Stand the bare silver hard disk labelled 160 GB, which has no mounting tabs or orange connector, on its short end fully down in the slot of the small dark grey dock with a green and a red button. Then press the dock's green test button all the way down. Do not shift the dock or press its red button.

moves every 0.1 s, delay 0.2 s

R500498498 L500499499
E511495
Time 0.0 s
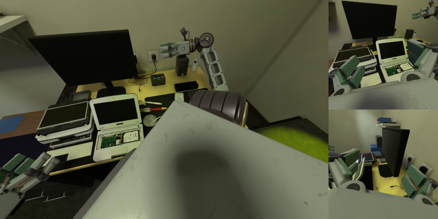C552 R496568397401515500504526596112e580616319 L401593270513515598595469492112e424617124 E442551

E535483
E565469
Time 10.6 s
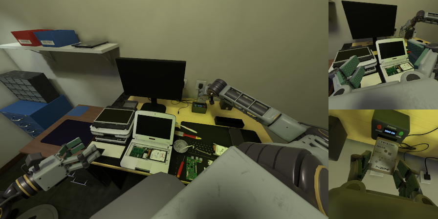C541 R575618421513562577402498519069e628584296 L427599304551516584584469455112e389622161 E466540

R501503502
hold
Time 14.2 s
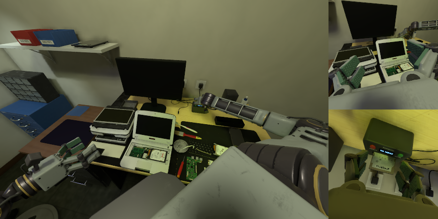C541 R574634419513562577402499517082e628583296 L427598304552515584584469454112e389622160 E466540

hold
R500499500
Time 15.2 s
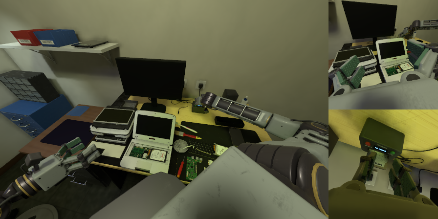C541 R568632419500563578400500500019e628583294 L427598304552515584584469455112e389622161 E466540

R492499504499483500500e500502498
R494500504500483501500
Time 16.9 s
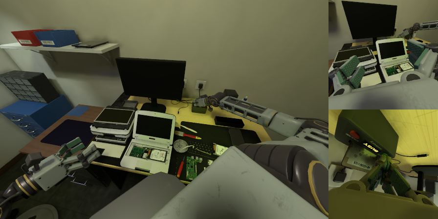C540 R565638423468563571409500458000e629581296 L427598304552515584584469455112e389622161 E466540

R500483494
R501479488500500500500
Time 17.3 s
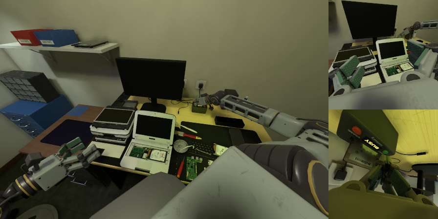C541 R565634421468564570409500458000e630582292 L427598304552515584584469455112e389622160 E466540

hold
hold
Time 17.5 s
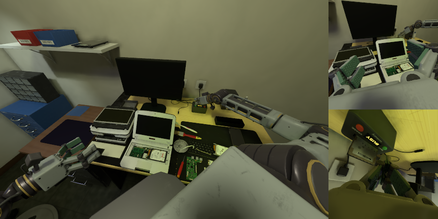C540 R565630418468564570409500458000e630584289 L427598304552515584584469454112e389622161 E466540

hold
hold
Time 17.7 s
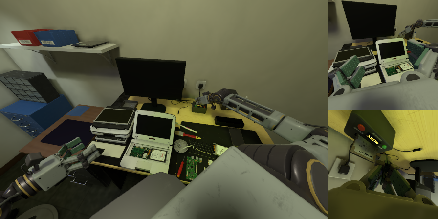C540 R566630418468564570409500458000e630584289 L427598304552515584584469454112e389622161 E466540

hold
R499492493500500500540
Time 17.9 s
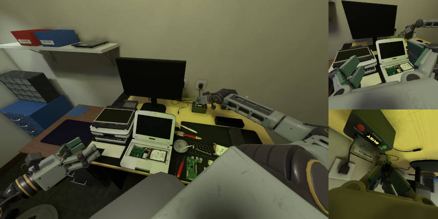C541 R566630418468564570409500458000e630584289 L427598304552515584584469455112e389622161 E466540

R499486487500501500540
R500478477501504500540
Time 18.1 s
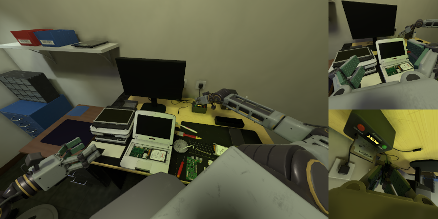C541 R565629417468564570409500458000e630584288 L427598304552515584584469455112e389622161 E466540

R501472470501507501540
R501471465501508501540
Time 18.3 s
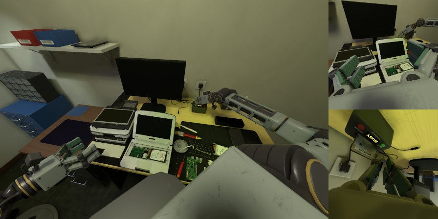C541 R565625413469563571408500460030e631586284 L427598304552515584584469454112e389622160 E466540

R502472463501507500540
R503476463501507500540e496522468
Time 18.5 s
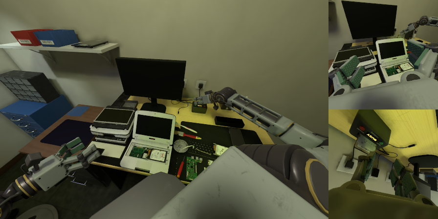C540 R566619406473563573406500466067e631589277 L427598304552515584584469454112e389622161 E466540

R504480464501506501526e492525469
R503485472501504501500
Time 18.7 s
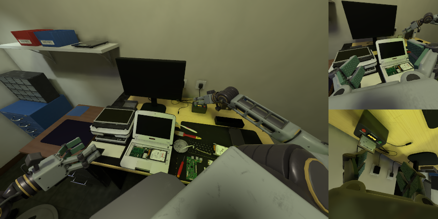C540 R566614398477562575404500471105e631593270 L427598304552515584584469454112e389622161 E466540

R501491482
R500495492
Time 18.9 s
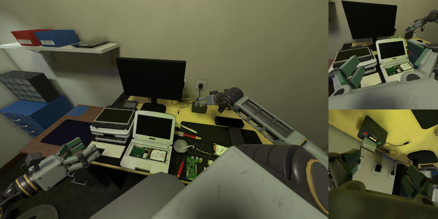C540 R567610391479561577403500474112e629598264 L427598304552515584584469454112e389622161 E466540

R500498497
hold
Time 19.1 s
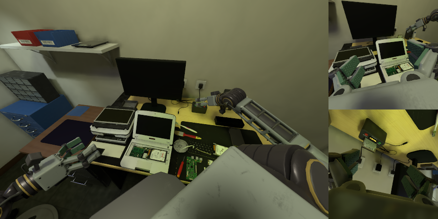C540 R567610390479561576403500474112e629598263 L427598304552515584584469454112e389622161 E466540

hold
hold
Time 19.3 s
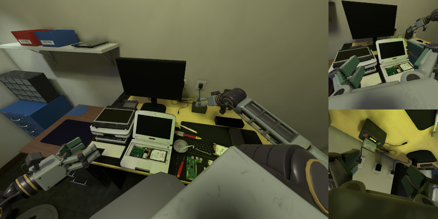C540 R567610390479561576403500474112e629598262 L427598304552515584584469455112e389622161 E466540

hold
hold
R500499500
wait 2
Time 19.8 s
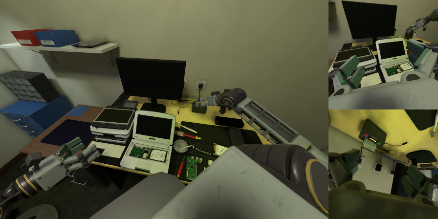C540 R567610390479561576403500474112e629598263 L427598304552515584584469455112e389622161 E466540

hold
hold
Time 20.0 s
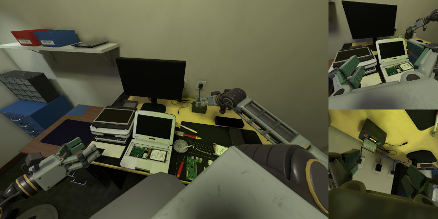C540 R567610390479561576403500474112e629598263 L427598304552515584584469455112e389622161 E466540

hold
hold
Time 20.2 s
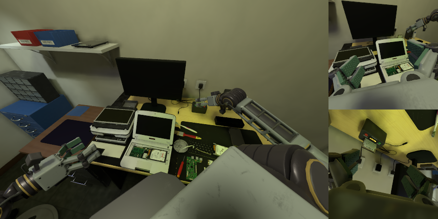C540 R567610390479561576403500474112e629598263 L427598304552515584584469455112e389622161 E466540

hold
hold
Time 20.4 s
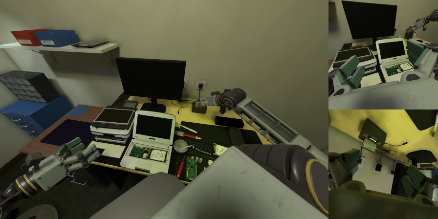C540 R567610390479561576403500474112e629598263 L427598304552515584584469455112e389622161 E466540

hold
hold
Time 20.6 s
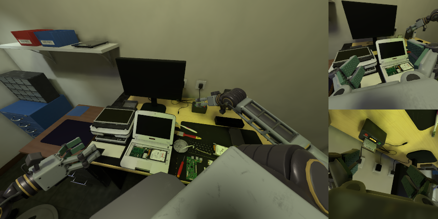C540 R567610390479561576403500474112e629598263 L427598304552515584584469455112e389622161 E466540

done
